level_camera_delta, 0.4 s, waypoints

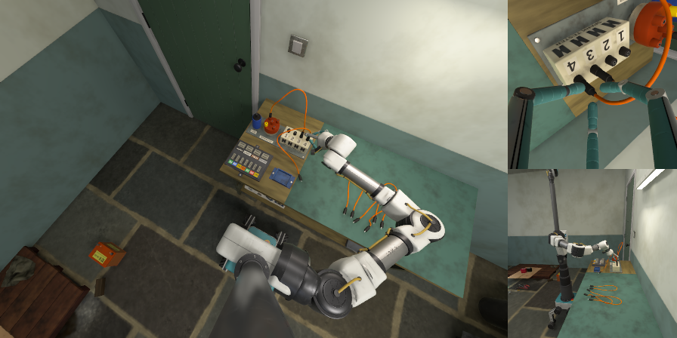R 302 921 542, -17 78 60, -11 -62 78, 26, tips 0 -19 200, 17 10 200, -17 10 200. Base. Camera 1069, 0 93 36, 100 0 0

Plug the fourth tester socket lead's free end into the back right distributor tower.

R487460471499499500499t500500500i500500500m500500500 B500500500
